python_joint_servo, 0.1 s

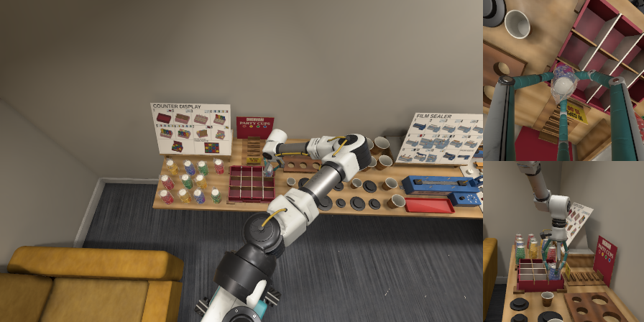R joints 75 112 -117 111 79 -50 -26, 185 -663 88, 2 0 -100, 88 48 2, 45, tips 0 -28 199, 25 15 199, -25 15 199. Torso joints 513. Base. Head -59 60. Camera 6 -71 1216, 26 -43 -86, -86 -52 0
arm.servo_j([1.318, 1.952, -2.036, 1.943, 1.377, -0.865, -0.461])
arm.gripper.move(0.045)
arm.move_thumb(0.000, -0.028, 0.199)
arm.move_index(0.025, 0.015, 0.199)
arm.move_middle(-0.025, 0.015, 0.199)
torso.move(0.513)
base.move(0.000, 0.000, 0.000)
head.move(-1.029, 1.039)

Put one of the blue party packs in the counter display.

arm.servo_j([1.318, 1.951, -2.037, 1.942, 1.378, -0.865, -0.462])
arm.gripper.move(0.050)
arm.move_thumb(0.000, -0.034, 0.199)
arm.move_index(0.029, 0.017, 0.199)
arm.move_middle(-0.030, 0.017, 0.199)
